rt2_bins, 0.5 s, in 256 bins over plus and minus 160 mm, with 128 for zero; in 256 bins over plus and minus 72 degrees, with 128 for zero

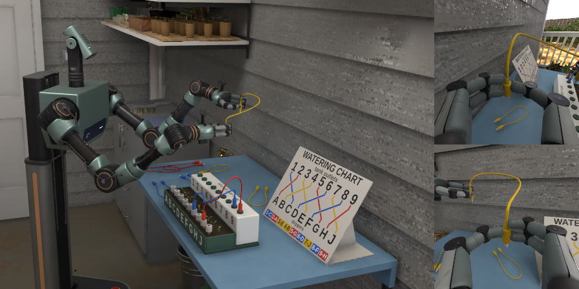R 726 -128 330, 67 75 1, 74 -67 6, 6, tips 0 -13 129, 12 9 130, -12 11 130. L 749 76 369, 88 -44 -19, -47 -88 -10, 6, tips 0 13 129, 12 -9 130, -12 -10 130. Base. Camera 1069 -2082 842, -18 94 -28, 98 20 2

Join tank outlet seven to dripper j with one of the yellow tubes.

0 128 130 128 128 128 128 255 128 128 128 128 128 128 128 128 128 128 130 128 128 128 128 255 128 128 128 128 128 128 128 128 128 126 89 126
